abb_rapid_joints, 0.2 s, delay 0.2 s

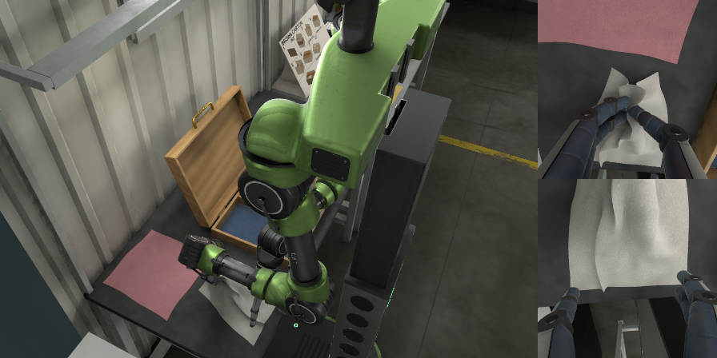R joints -76 -11 99 12 -50 161, 156 145 56, 0 0 -100, 1 -100 0, 126, tips 0 -75 146, 12 74 146, -12 74 147. L joints -2 -20 109 40 -87 91, 329 143 70, 0 0 -100, 1 -100 0, 0, tips 0 9 146, 12 -5 148, -12 -6 147. Torso joints 812. Base. Camera -185 785 1357, 31 -61 -73, -89 -45 0
T_ROB_R: MoveAbsJ [-75.6,-11.2,99.2,12.4,-49.8,160.5], vmax, fine, tool0;
T_ROB_R: g_MoveTo 126.1;
T_ROB_R: Set_thumb [0.0,-75.1,145.6];
T_ROB_R: Set_index [11.5,74.2,146.5];
T_ROB_R: Set_middle [-11.5,73.5,146.9];
T_ROB_L: MoveAbsJ [-1.7,-20.2,108.8,40.0,-87.5,90.6], vmax, fine, tool0;
T_ROB_L: g_MoveTo 0.0;
T_ROB_L: Set_thumb [0.0,9.4,146.3];
T_ROB_L: Set_index [11.5,-4.7,147.8];
T_ROB_L: Set_middle [-11.5,-6.3,147.2];
Set_torso [812.3];
Set_base [0.0,0.0,0.0];

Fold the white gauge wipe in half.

T_ROB_R: g_MoveTo 125.7;
T_ROB_R: Set_thumb [0.0,-74.4,145.6];
T_ROB_R: Set_index [11.5,73.9,146.1];
T_ROB_R: Set_middle [-11.5,73.8,146.8];
T_ROB_L: MoveAbsJ [-1.5,-20.7,113.7,39.9,-91.1,93.3], vmax, fine, tool0;
T_ROB_L: Set_thumb [0.0,-14.5,132.8];
T_ROB_L: Set_index [11.5,15.2,137.6];
T_ROB_L: Set_middle [-11.5,11.6,138.4];
Set_base [0.0,-0.2,0.0];
